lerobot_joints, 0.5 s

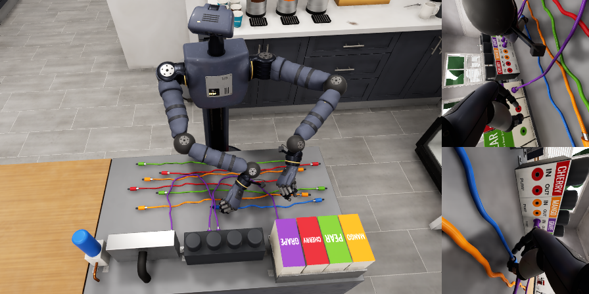R joints 67 -3 -93 62 23 -108 60, 586 -62 875, -14 -69 -71, 98 -19 0, 7, tips 15 31 124, 16 62 126, 6 44 74, -10 40 66, -22 39 59. L joints 98 52 -115 104 45 -33 0, 631 229 974, 58 34 -74, -42 90 9, 6, tips 15 -32 125, 15 -62 126, 6 -44 74, -10 -40 66, -21 -39 59. Torso joints 721. Base. Camera 1160 -130 2052, -61 8 -79, 15 99 -2
{"right_j1.pos": 67.4, "right_j2.pos": -2.9, "right_j3.pos": -92.9, "right_j4.pos": 61.7, "right_j5.pos": 23.0, "right_j6.pos": -107.7, "right_j7.pos": 59.7, "right_grip.pos": 7, "right_thumb_x.pos": 15.3, "right_thumb_y.pos": 31.3, "right_thumb_z.pos": 123.9, "right_index_x.pos": 15.7, "right_index_y.pos": 62.3, "right_index_z.pos": 125.7, "right_middle_x.pos": 6.4, "right_middle_y.pos": 43.7, "right_middle_z.pos": 73.9, "right_ring_x.pos": -10.1, "right_ring_y.pos": 40.2, "right_ring_z.pos": 66.1, "right_little_x.pos": -21.8, "right_little_y.pos": 39.0, "right_little_z.pos": 59.2, "left_j1.pos": 97.6, "left_j2.pos": 52.2, "left_j3.pos": -115.0, "left_j4.pos": 104.4, "left_j5.pos": 44.5, "left_j6.pos": -33.2, "left_j7.pos": 0.2, "left_grip.pos": 6, "left_thumb_x.pos": 15.0, "left_thumb_y.pos": -31.7, "left_thumb_z.pos": 124.6, "left_index_x.pos": 15.4, "left_index_y.pos": -62.1, "left_index_z.pos": 125.6, "left_middle_x.pos": 6.4, "left_middle_y.pos": -43.6, "left_middle_z.pos": 73.9, "left_ring_x.pos": -10.0, "left_ring_y.pos": -40.2, "left_ring_z.pos": 66.0, "left_little_x.pos": -21.4, "left_little_y.pos": -39.0, "left_little_z.pos": 59.3, "t1.pos": 721.1, "forward.pos": 0.0, "left.pos": 0.0, "turn_left.pos": 0.0}

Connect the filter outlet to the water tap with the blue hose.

{"right_j1.pos": 67.5, "right_j2.pos": -2.9, "right_j3.pos": -92.9, "right_j4.pos": 61.7, "right_j5.pos": 23.1, "right_j6.pos": -107.8, "right_j7.pos": 59.7, "right_grip.pos": 0, "right_thumb_x.pos": 14.7, "right_thumb_y.pos": 39.9, "right_thumb_z.pos": 124.8, "right_index_x.pos": 16.7, "right_index_y.pos": 52.1, "right_index_z.pos": 125.9, "right_middle_x.pos": 6.4, "right_middle_y.pos": 43.7, "right_middle_z.pos": 74.0, "right_ring_x.pos": -10.2, "right_ring_y.pos": 40.0, "right_ring_z.pos": 65.8, "right_little_x.pos": -21.5, "right_little_y.pos": 39.1, "right_little_z.pos": 59.3, "left_j1.pos": 97.6, "left_j2.pos": 52.2, "left_j3.pos": -115.0, "left_j4.pos": 104.4, "left_j5.pos": 44.5, "left_j6.pos": -33.2, "left_j7.pos": 0.2, "left_grip.pos": 7, "left_thumb_x.pos": 14.9, "left_thumb_y.pos": -31.8, "left_thumb_z.pos": 124.7, "left_index_x.pos": 15.7, "left_index_y.pos": -62.5, "left_index_z.pos": 125.9, "left_middle_x.pos": 6.4, "left_middle_y.pos": -43.7, "left_middle_z.pos": 73.5, "left_ring_x.pos": -10.1, "left_ring_y.pos": -40.1, "left_ring_z.pos": 66.0, "left_little_x.pos": -20.7, "left_little_y.pos": -39.0, "left_little_z.pos": 59.1, "t1.pos": 721.1, "forward.pos": -0.1, "left.pos": 0.0, "turn_left.pos": 0.0}
